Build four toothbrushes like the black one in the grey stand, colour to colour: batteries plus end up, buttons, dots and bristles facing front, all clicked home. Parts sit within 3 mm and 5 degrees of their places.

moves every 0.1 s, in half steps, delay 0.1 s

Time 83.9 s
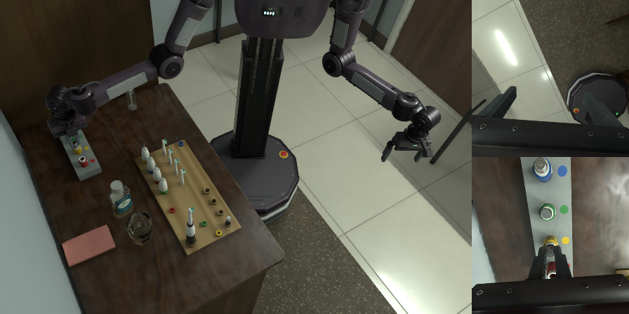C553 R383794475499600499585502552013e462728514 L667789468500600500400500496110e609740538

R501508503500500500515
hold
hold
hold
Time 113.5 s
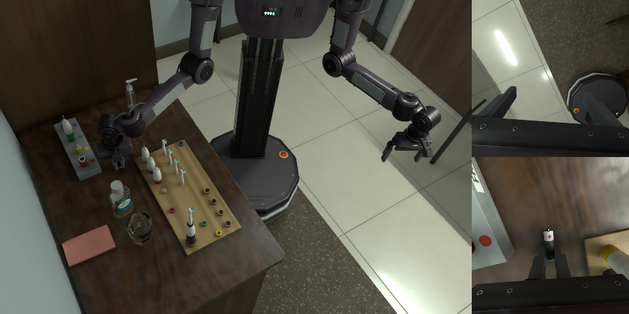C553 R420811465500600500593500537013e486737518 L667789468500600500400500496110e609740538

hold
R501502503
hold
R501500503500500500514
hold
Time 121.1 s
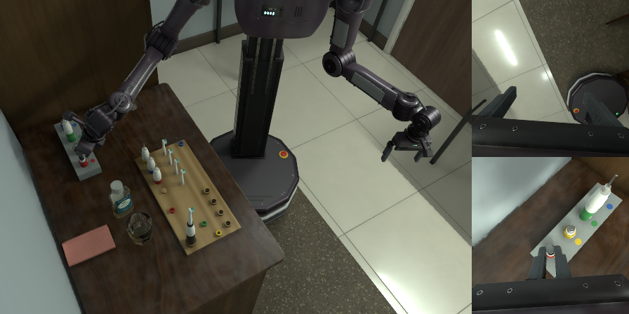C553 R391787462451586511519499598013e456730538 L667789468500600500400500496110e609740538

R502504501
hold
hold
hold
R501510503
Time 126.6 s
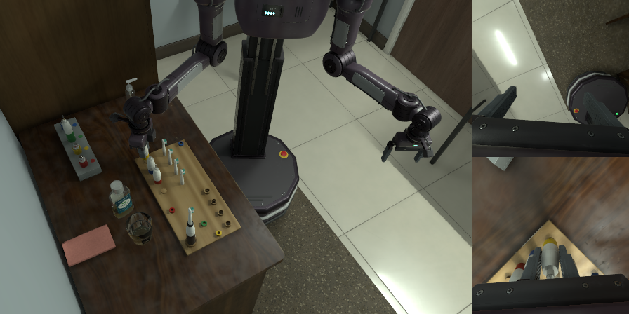C553 R441796472500600500517500599027e497740544 L667789468500600500400500496110e609740538

R419452537
R395468542500498500500
R386480539
R378484525
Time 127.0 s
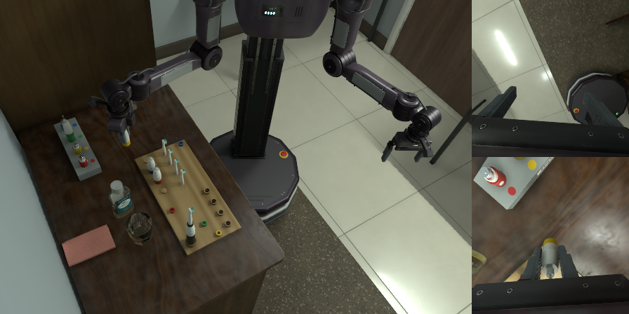C553 R423786480500600500516500599026e492740539 L667789469500600500400500496110e609740538

R377484507
R382482490
R390484478
R410490477499498502500
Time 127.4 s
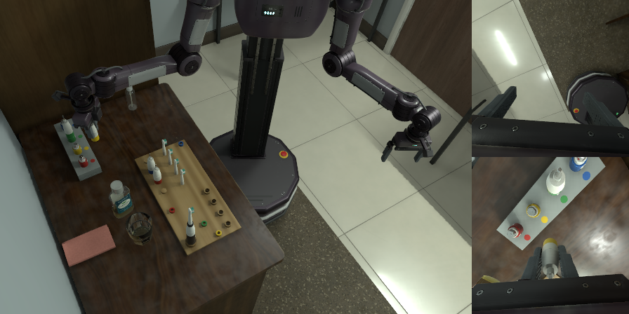C553 R396783479501600500516500599026e476737528 L667789468500600500400500496110e609740538

R432496482
R459504488
R481510494
hold
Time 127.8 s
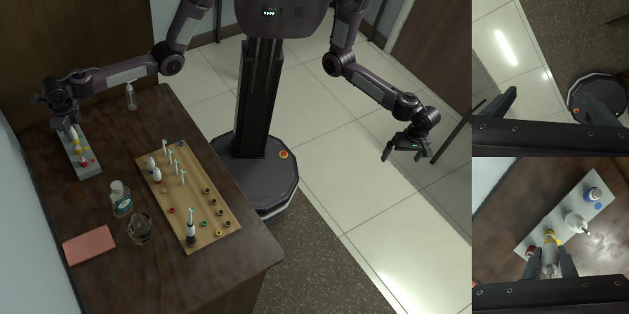C553 R383784476501600500515500599026e462731520 L667789468500600500400500496110e609740538

R499500502
hold
hold
R501506503500496500500
R499514502500494500500
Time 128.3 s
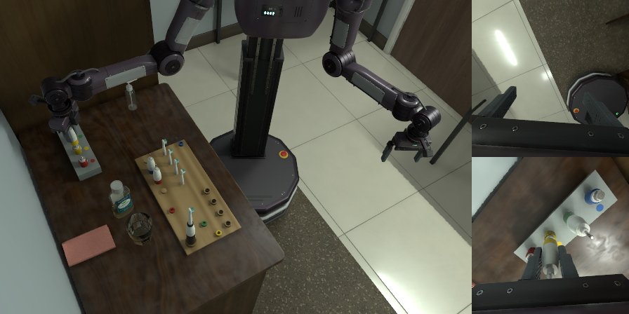C553 R383785475500600500515500599026e462730520 L667789468500600500400500496110e609740538

R501518503500496500500
R501516503
R502512501
R502506501
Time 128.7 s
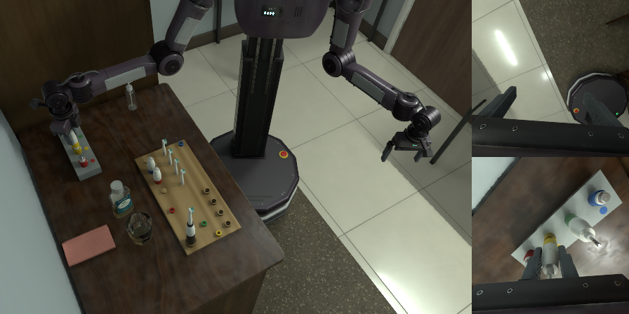C553 R382789476500600500512500599026e461730520 L667789468500600500400500496110e609740538

R501504503
R501504503
R501504503
R502504501
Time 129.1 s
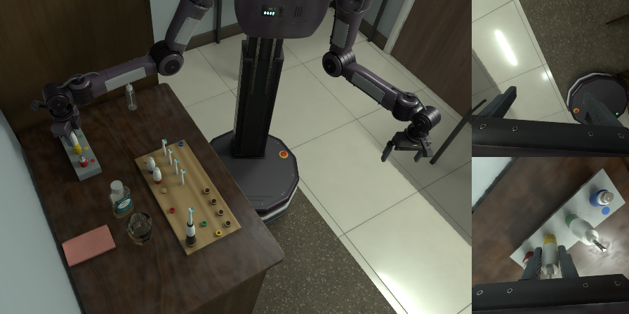C553 R382790475500600500512500599026e461730520 L667789468500600500400500496110e609740538

hold
hold
hold
R501506503
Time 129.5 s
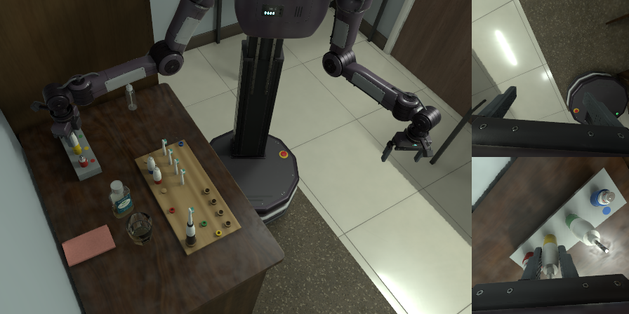C553 R382791475500600500512500599026e461730519 L667789469500600500400500496110e609740538

R501510503
R501514503
R501518503
hold
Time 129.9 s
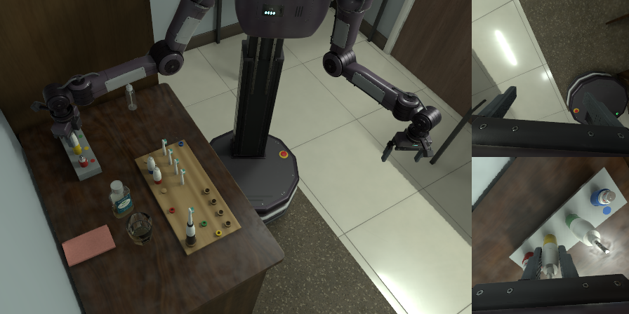C553 R382791475500600500512500599026e461730519 L667789469500600500400500496110e609740538

hold
R501512503
R501504503
R501498503
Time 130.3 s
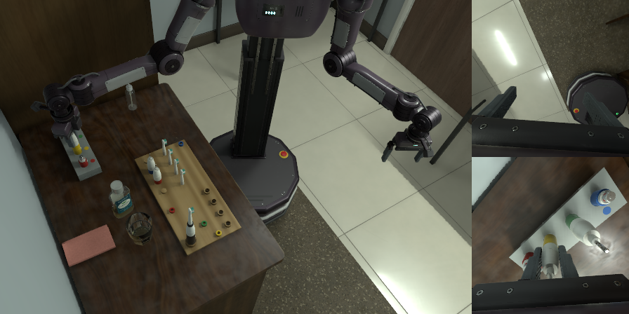C553 R382791475500600500512500599026e461730519 L667790469500600500400500496110e610740538

R501492503
R501488503
R501486503
hold
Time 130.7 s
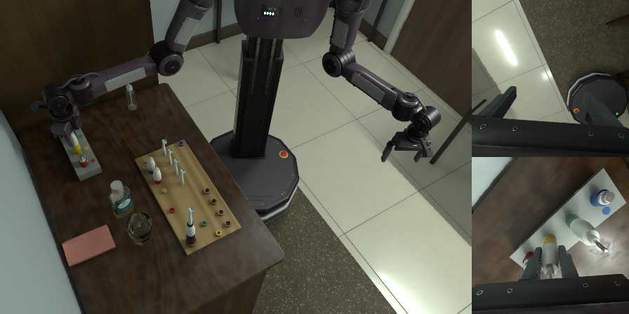C553 R382790475500600500512500599026e461730520 L666789468500600500400500496110e609740538

hold
hold
R502504501
R502510501
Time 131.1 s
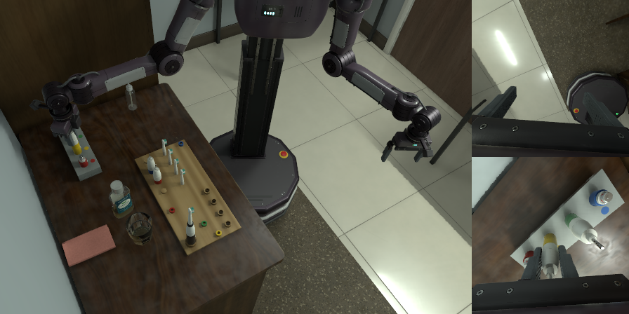C553 R382789475500600500512500599026e461730520 L667789468500600500400500496110e609740538

R501510503
R501506503499498502514
R501504503499500502511
R501504503500500500500
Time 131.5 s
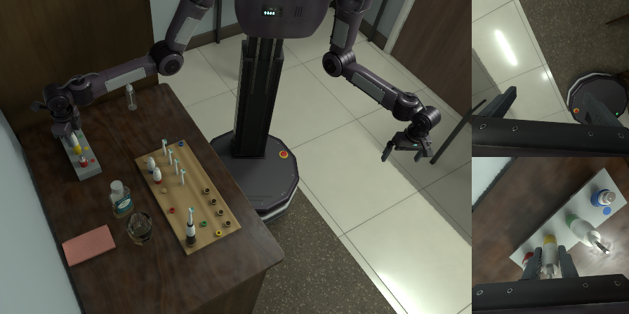C553 R382791475500600500512500599026e461730520 L667789469500600500400500496110e609740538

hold
hold
hold
R506496502
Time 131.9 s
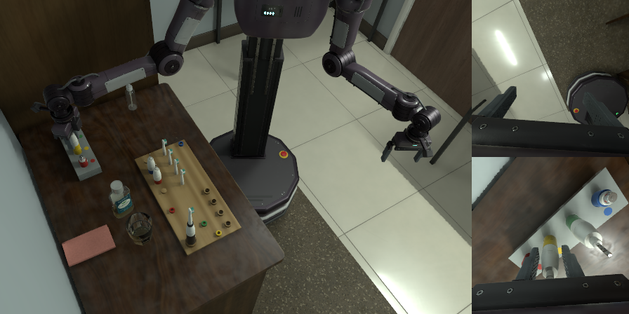C553 R382792475500600500512500599037e461730520 L666789468500600500400500496110e609740538

R515490500
R529482497
R558472491
R585466482501502503500
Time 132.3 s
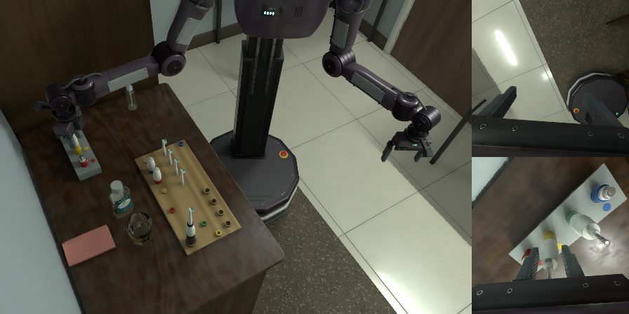C553 R385790475500600500512500599037e464731520 L667789468500600500400500496110e609740538

R605468473500502504500
R617476465500502506500
R619482459502504507500
R618486457502504507500e536512538
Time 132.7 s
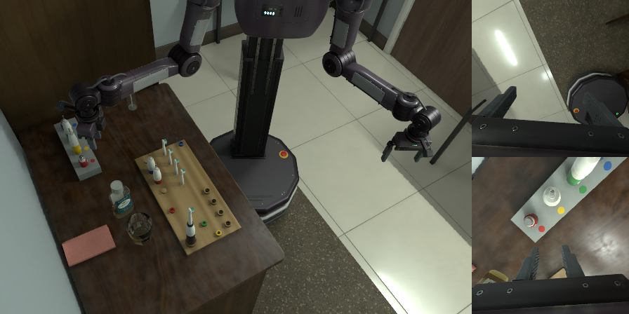C553 R406784469496600500513501599037e477737528 L667789468500600500400500496110e609740538

R617488456502504507500e525506536
R618490457502504507500
R613490459502504507500
R604490462500504504500
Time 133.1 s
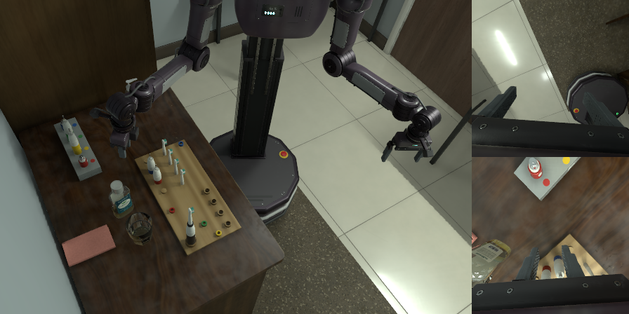C553 R433781459490599502516500599037e482739537 L667789468500600500400500496110e609740538

R586496467501502503500
R566502475501502503500
R543508485
R522512494
